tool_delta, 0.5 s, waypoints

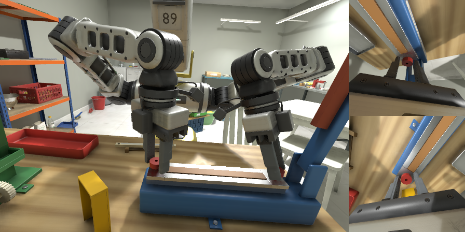R -23 196 291, 1 100 1, 70 0 -71, 36. L 220 194 286, 32 91 -27, 65 0 76, 36. Base. Camera 295, 2 32 95, 100 -7 0

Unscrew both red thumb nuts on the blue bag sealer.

R500500500499500588464 L500502500537500580464 B500500500
